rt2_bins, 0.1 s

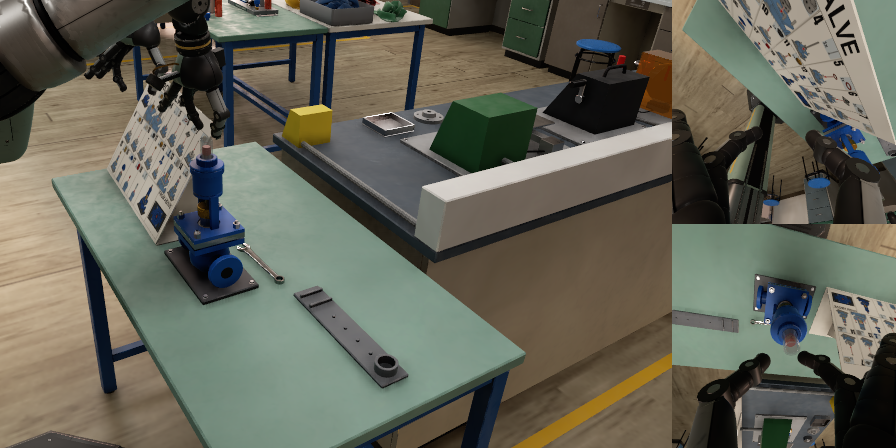R 433 -16 334, 15 7 -99, -25 97 3, 31, tips 0 -25 145, 23 103 129, 0 24 147, -23 97 134. L 414 310 311, -18 -19 -97, 71 -71 0, 50, tips 0 34 145, 23 -103 129, 0 -33 147, -23 -103 129. Base. Camera -9 -1040 778, 51 70 -50, 83 -56 7

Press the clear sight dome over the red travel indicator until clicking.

0 123 113 131 128 128 128 193 128 128 128 128 128 128 128 128 128 128 128 128 128 128 128 128 128 128 156 128 128 128 128 128 128 128 128 128 128 128 128 128 128 128
